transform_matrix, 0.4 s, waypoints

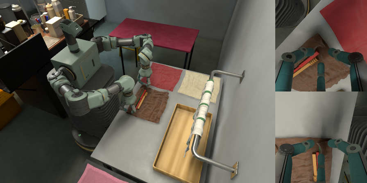R 469 -126 850, 0 0 -100, -87 50 0, 36, tips 0 -26 146, 23 13 147, -22 13 146. L 472 135 852, 0 0 -100, 19 98 0, 36, tips 0 26 147, 23 -13 146, -23 -13 147. Base. Camera 839 -732 1769, -31 61 -73, 91 41 -4
right matrix: -0.500 -0.866 0.005 0.469 -0.866 0.500 0.001 -0.126 -0.003 -0.003 -1.000 0.850; gripper: 0.036; thumb: 0.000 -0.026 0.146; index: 0.023 0.013 0.147; middle: -0.022 0.013 0.146
left matrix: -0.981 0.193 0.002 0.472 0.193 0.981 0.000 0.135 -0.002 0.000 -1.000 0.852; gripper: 0.036; thumb: 0.000 0.026 0.147; index: 0.023 -0.013 0.146; middle: -0.023 -0.013 0.147
base: 0.000 0.000 0.000

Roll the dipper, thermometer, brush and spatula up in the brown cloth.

right matrix: -0.585 -0.811 0.003 0.467 -0.811 0.585 0.001 -0.125 -0.003 -0.002 -1.000 0.850; index: 0.022 0.013 0.147; middle: -0.022 0.013 0.147
left matrix: -0.981 0.195 0.002 0.471 0.195 0.981 -0.001 0.137 -0.002 0.000 -1.000 0.848; gripper: 0.028; thumb: 0.000 0.024 0.146; index: 0.020 -0.011 0.145; middle: -0.020 -0.011 0.146
